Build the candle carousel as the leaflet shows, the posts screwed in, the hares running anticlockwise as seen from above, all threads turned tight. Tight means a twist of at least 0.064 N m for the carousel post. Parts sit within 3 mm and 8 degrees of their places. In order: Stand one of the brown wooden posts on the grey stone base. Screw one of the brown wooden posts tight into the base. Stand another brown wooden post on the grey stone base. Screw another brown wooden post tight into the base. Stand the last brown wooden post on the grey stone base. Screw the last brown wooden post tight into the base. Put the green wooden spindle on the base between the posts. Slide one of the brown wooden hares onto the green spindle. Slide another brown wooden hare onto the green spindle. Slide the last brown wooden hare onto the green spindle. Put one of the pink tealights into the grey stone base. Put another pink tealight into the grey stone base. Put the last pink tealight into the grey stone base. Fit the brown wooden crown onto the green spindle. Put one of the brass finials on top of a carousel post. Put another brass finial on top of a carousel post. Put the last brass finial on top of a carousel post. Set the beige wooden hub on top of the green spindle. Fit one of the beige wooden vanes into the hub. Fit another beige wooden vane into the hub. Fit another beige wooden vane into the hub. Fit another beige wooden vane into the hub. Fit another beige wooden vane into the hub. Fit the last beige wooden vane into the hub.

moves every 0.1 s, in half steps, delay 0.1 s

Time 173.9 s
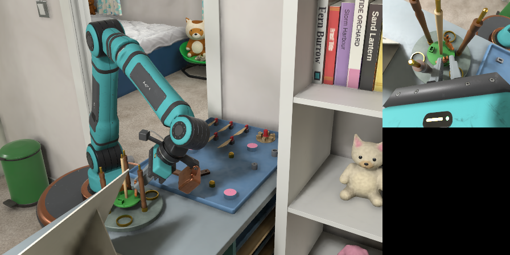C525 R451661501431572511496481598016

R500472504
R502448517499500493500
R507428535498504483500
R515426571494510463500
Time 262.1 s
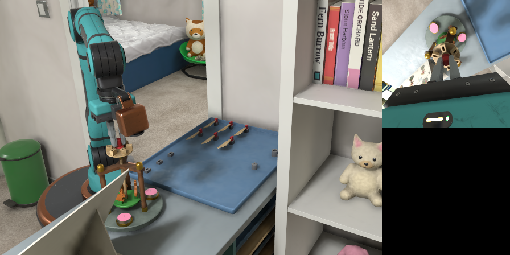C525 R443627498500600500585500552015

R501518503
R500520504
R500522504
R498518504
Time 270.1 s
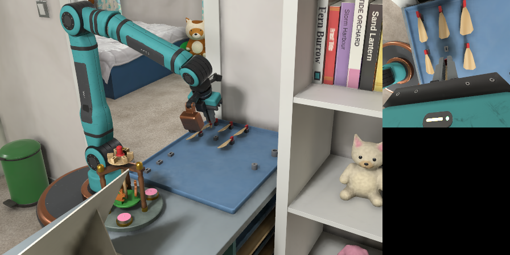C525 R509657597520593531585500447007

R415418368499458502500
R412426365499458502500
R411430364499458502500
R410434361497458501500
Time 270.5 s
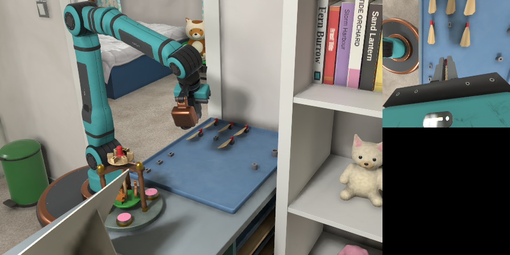C525 R495641574511593535596500471007

R410436361497458501500
R409440358497458501500
R409442358499458502500
R408446356499458502500
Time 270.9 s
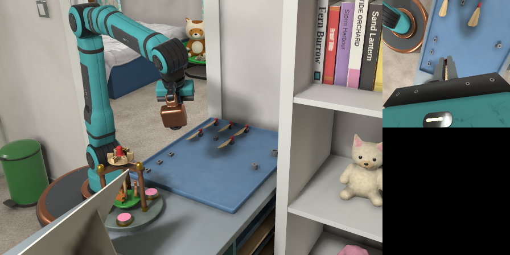C525 R480631551503593535600499494007

R408448356499458502500
R406454355499456502500
R406458355499454502500
R406470355497452501500
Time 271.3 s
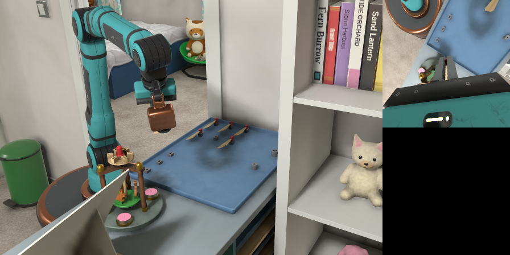C525 R465622527495594535598499518007

R410482356497452501500
R420504373497458501500
R434524396499466502500
R455536434499476502500
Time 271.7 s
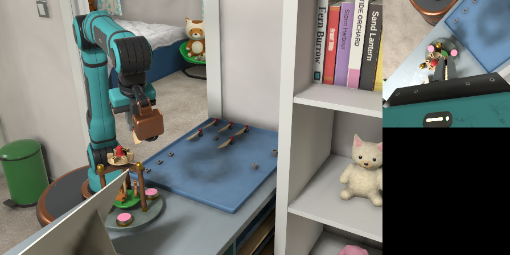C525 R451619503486594531590499543007

R475536465
hold
R496510498
hold
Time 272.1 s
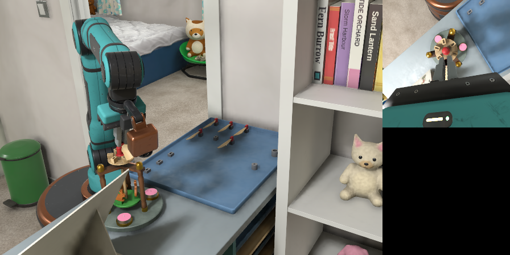C525 R445624494482594530586500552007

hold
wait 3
R501496503
R502496505
hold
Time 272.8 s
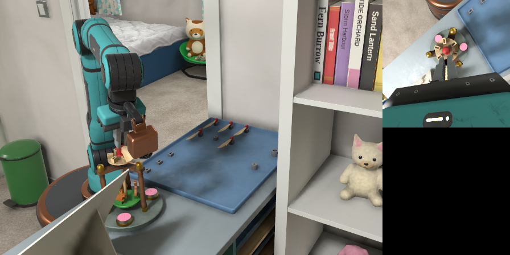C525 R445625494482594529585500552007

R500496504
hold
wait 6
R502502501504500502500
R503508499506500505500
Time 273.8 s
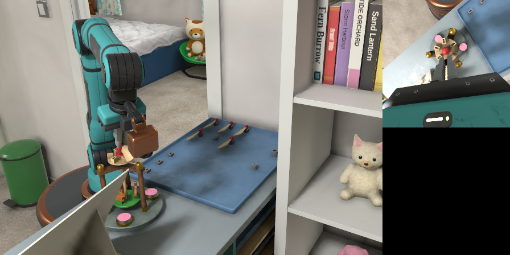C525 R445625494482594529585500552007

R503510499
R502510501
R501510503
R498512504
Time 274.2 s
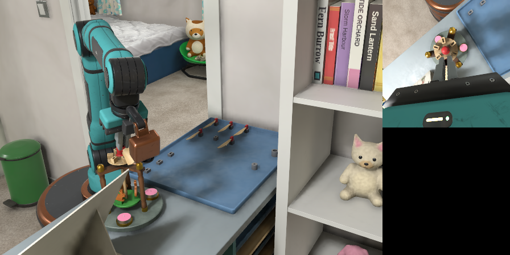C525 R446626494480593532585500552007

R499512502
R498510504
hold
hold
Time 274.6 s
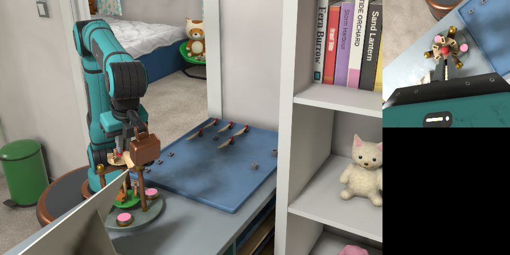C525 R446629494480593532585500552007

hold
R499504502
R499510502
R499510502
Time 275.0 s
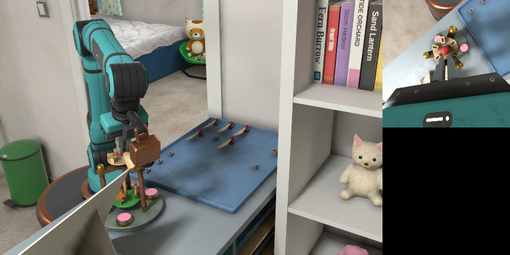C525 R446630494480593532585500552007

R501506503500500500510
R500500504500500500506
hold
hold
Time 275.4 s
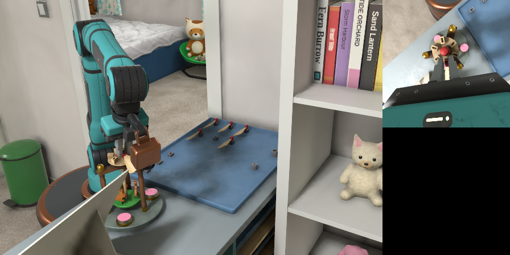C525 R446631494480592532585500552013

R499496502
R499488502
R502474505
R514452521500504500500
R529436540500512500500
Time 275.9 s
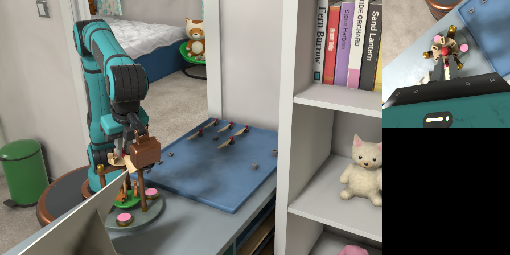C525 R446630494480592532585500552013

R552432570502524501500
R573444594504534502500
R590466617504540502500
R602490629506544501500
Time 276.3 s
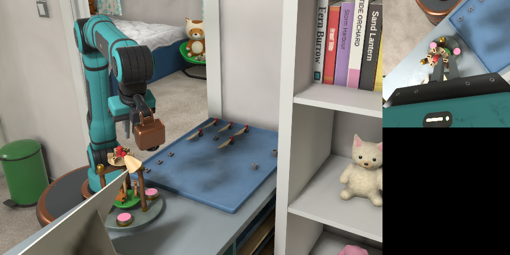C525 R451621501482592534589501545013

R605508633504544500500
R606522634505544498532
R605532633505542498500
R605538633505542498500
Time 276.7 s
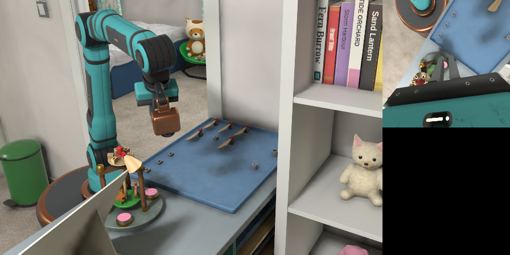C525 R470620524491591540598501519019

R604544630505540498500
R604546630505540498500
R603552628505540498500
R603554628505540498500
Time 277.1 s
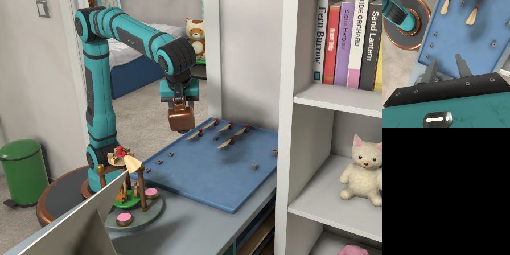C525 R487627545501590544600501496045

R602560625504540497500
R601562622504540497500
R599568621504542497500
R597572618504542497500
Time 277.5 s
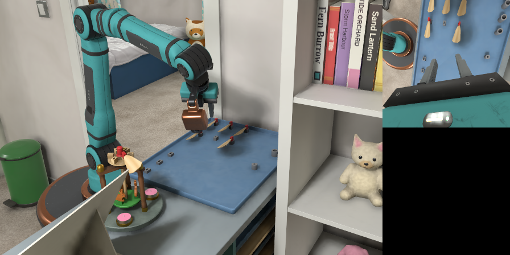C525 R504637565511589544597501474045

R594580614505542496500
R589588607505540496500
R577594591502536496500
R559592573502528496500
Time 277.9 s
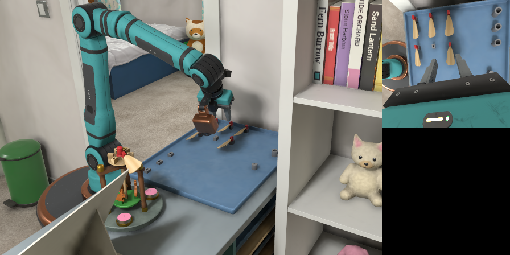C525 R520650584522588543588501453045

R536574548501518498500
R520554526
R508530511
hold
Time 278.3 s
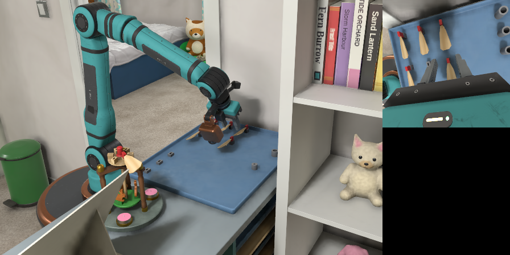C525 R528663594528587540581501442045

hold
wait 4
R498500499
hold
hold
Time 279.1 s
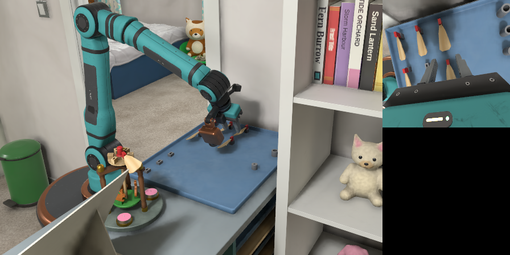C525 R528665594528587540581500442045

hold
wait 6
R497506501501500498475
R496516500
R496528500
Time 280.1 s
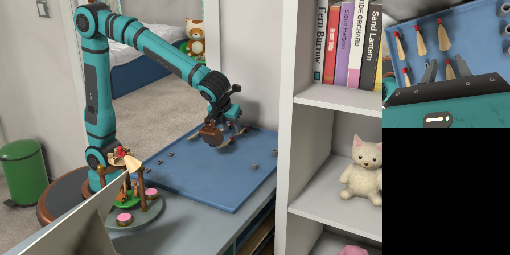C525 R528666594528587540581500442044

R497536501498500499500
R499532502
R499524502
R497512501
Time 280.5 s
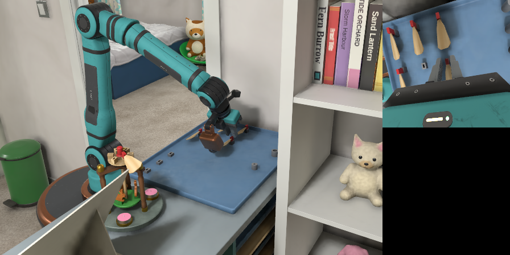C525 R528671594529587540581500442020

hold
hold
hold
R499498502500500500480
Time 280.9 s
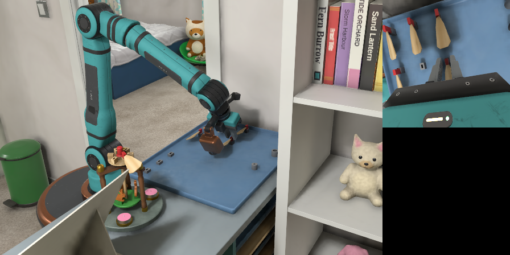C525 R528673594529587540581500442020

hold
hold
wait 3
R500490500
R498478499
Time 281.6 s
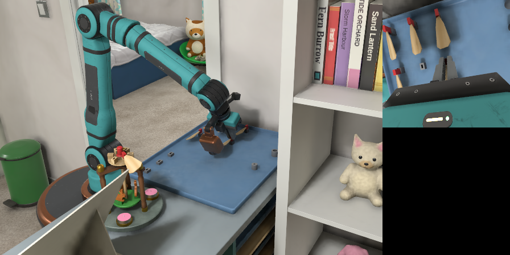C525 R528673594529587540581500442007

R493456496500502500500
R486434488500508500500
R470412471500520500500
R452400448500534500500
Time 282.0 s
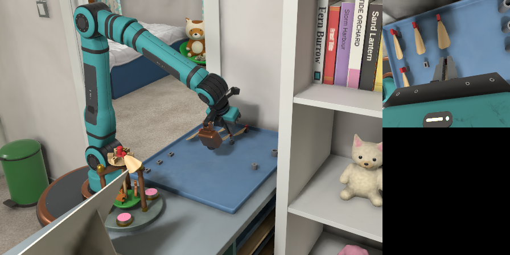C525 R527666593530587539580500440007

R430398426500550500500
R415404408500562500500
R402410398499570502500
R396418392499572502500
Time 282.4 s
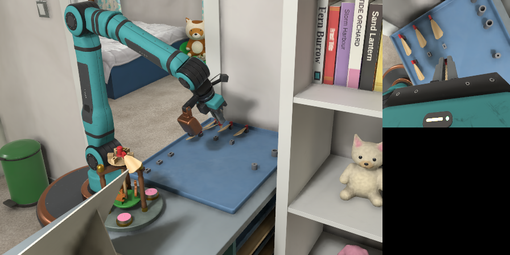C525 R516650581540587530560500420007

R392424388499570502500
R390428387497570501500
R389432384497570501500
R387434383498570504500
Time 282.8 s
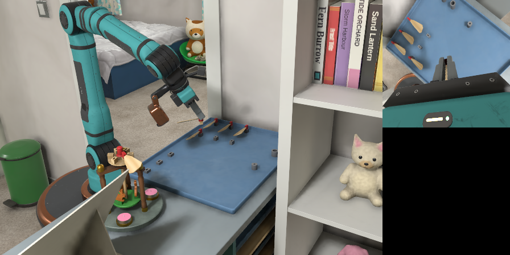C525 R498637562548587512523500403007

R385438382499570502500
R382442380499570502500
R379446381499570502500
R377448380499572502500
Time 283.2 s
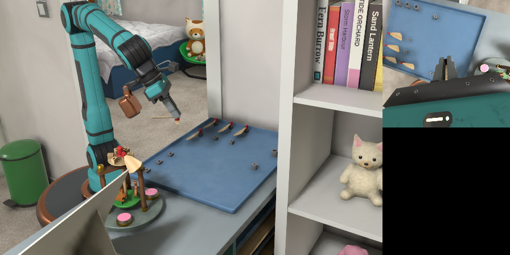C525 R479627542548587493484501401007

R376452379498574504500
R376458379499576502500
R374468378499580502500
R376482382499580502500
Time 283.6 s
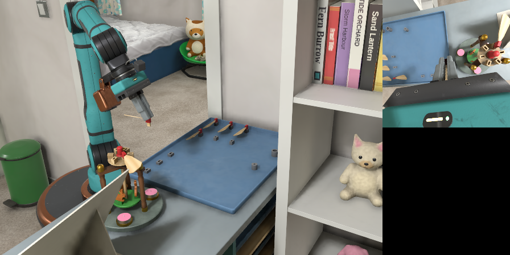C525 R459620523540588474445501416007

R391506396501572503500
R412526418499558502500
R443534448499538502500
R467534472
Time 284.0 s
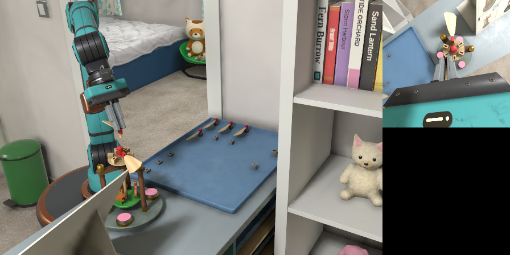C525 R442621506527588462418501443007

R488522489
hold
hold
hold
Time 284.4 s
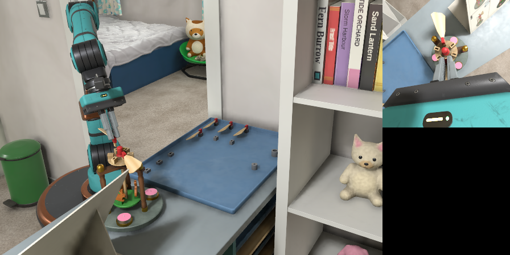C525 R439624503525588460415500448007

hold
hold
hold
R500496504
hold
hold
hold
R501498503
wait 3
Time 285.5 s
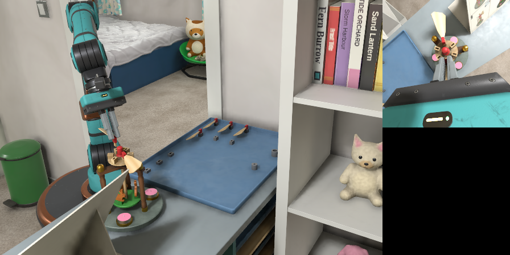C525 R440625504525588460415500448007

R501500503498500499500
R501502503496500498500
R501506503495502497500
R501510503495502497500
R502512501
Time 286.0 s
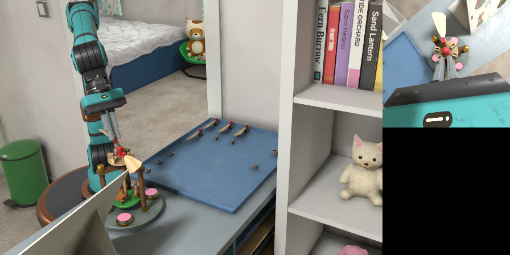C525 R440625503525588459415500448007

R502514501496500500500
R499512502
R499508502
R499504502500500500500
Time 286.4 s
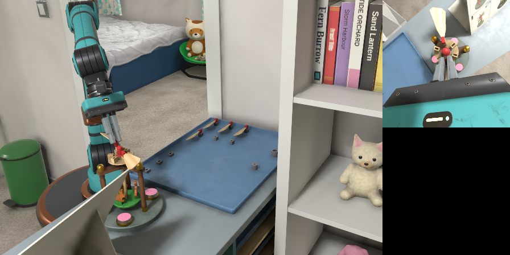C525 R440627503526586457414500449007

hold
hold
hold
hold
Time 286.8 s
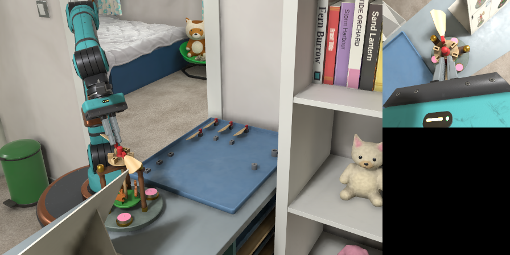C525 R440628503525586457414499449007

R499506502500496500500
R499512502500494500500
R499512502500494500500
R499506502500496500510
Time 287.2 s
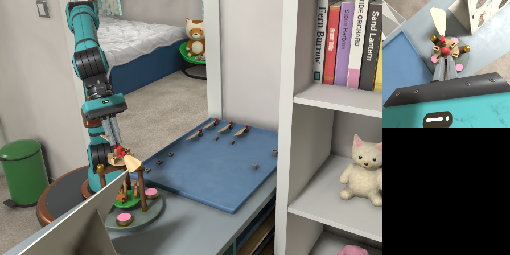C525 R440629503526586457415499447007

R499500502500498500506
hold
R498498504
R498496504
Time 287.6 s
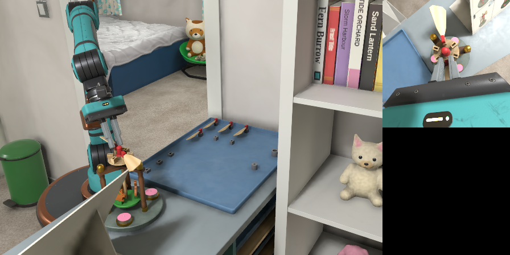C525 R440631503527587458416499446013

R500486504
R503472508498498499500
R514450525500490500500
R526434550500476500500
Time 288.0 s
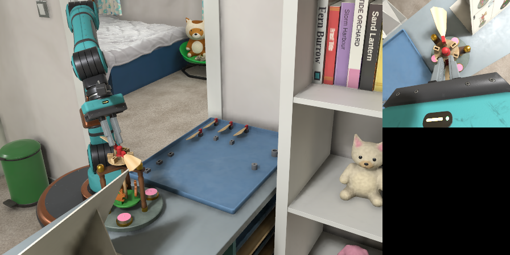C525 R440628504527586458416499445013

R550434587500454500500
R567448618500436500500
R581474643500424500500
R588498656501420498500
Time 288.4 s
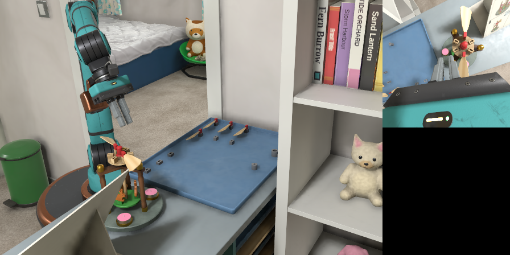C525 R448619517537587466433499426013

R590518661501420498500
R590530661501422498532
R586542660503424499500
R585548659503424499500
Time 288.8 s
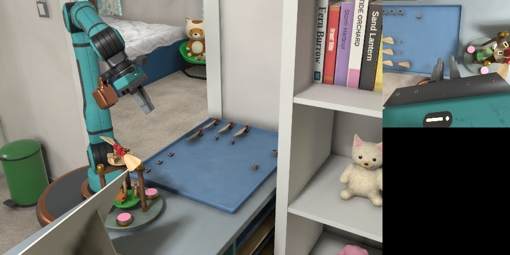C525 R463622543548587485472499404025

R583554658502426501500
R580558659502426501500
R577564655502428501500
R576568654503428499500
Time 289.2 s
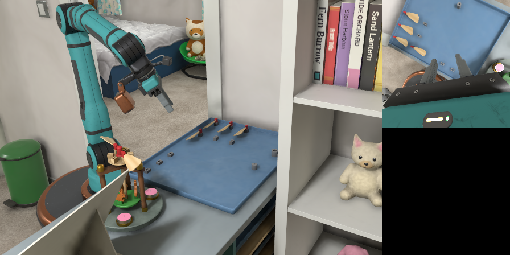C525 R477631569549587506513499401045

R573572650503428499500
R572576648503426499500
R568584643501426498500
R565592635500426500500
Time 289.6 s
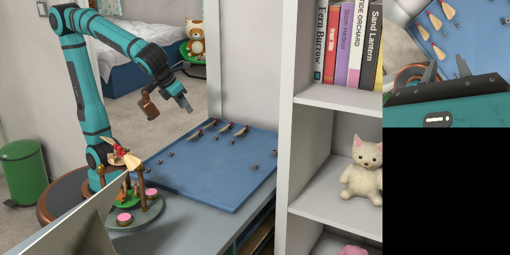C525 R489643593542587525552500414045

R554600618502436501500
R543598595502448501500
R527584561503468499500
R516560535501482498500
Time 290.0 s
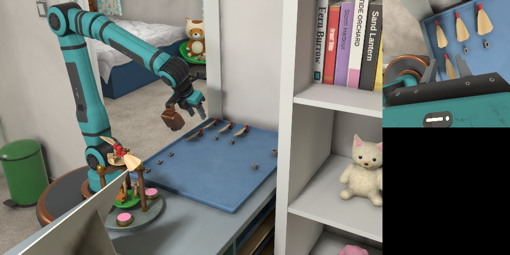C525 R498659612530587538578500438045

R505534516
hold
hold
R497500501
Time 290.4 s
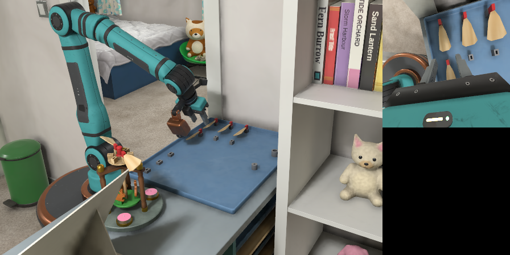C525 R500665615529587540581500442045

hold
hold
hold
hold
R498498499
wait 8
R497508501500500500475
R497518501500502500500
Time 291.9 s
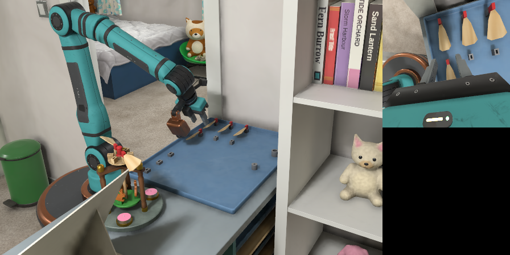C525 R500665614529587540581500442045

R496530498
R498536499
R498534499
R497526501
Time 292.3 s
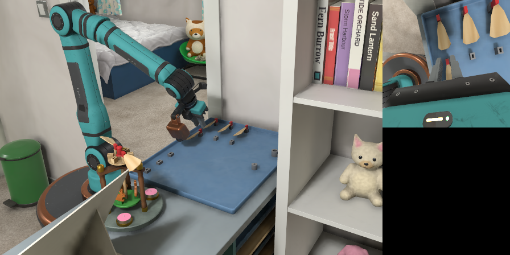C525 R499669614529587540581500441020

R497514501
hold
hold
hold
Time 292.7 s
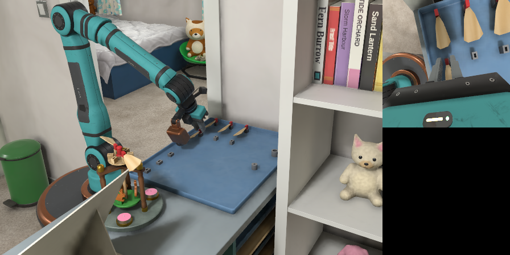C525 R499673614529587540581500441020

R499498502500500500480
hold
hold
hold
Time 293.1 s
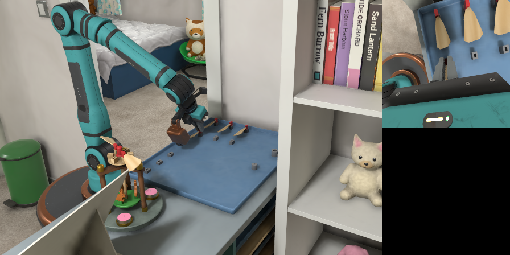C525 R499673614529587540581500441007

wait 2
R499490502
R498478499
R496456495
R491436486
R481418463
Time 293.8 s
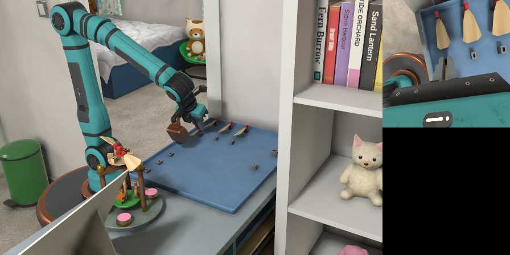C525 R499670614529587540581500441007

R467406438500498500500
R455404409500496500500
R443408389
R436416375499496502500
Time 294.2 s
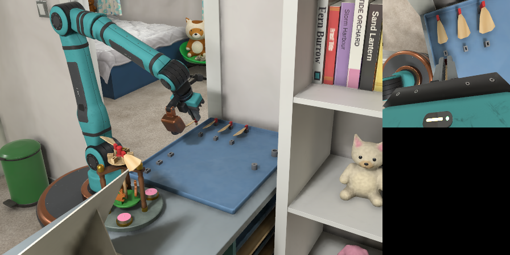C525 R495656606529587540581500442007

R433422368499496502500
R431428363499494502500
R430432362
R430436360499494502500
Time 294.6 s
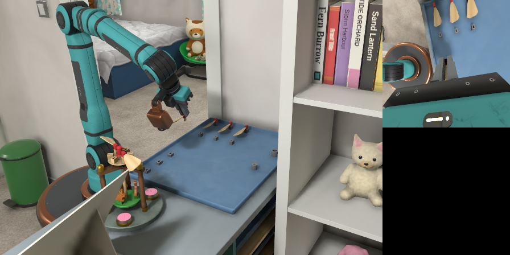C525 R485643584528587540583500444007

R429438359
R429442359497496501500
R427446359499496502500
R427448359499496502500
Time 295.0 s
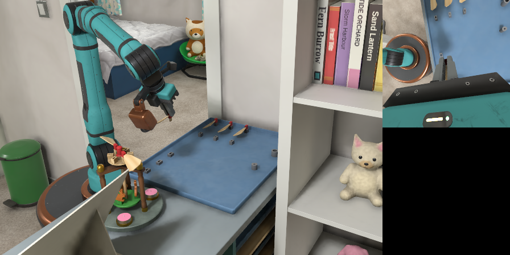C525 R473633561527587541584500446007

R428450357499494502500
R427452354
R427456354499494502500
R427460354
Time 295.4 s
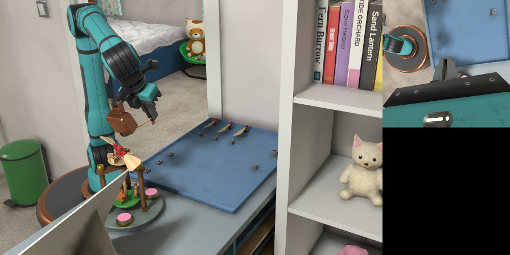C525 R462624537525588541585500448007

R427466354499494502500
R426476356
R429490359498494499500
R437510377
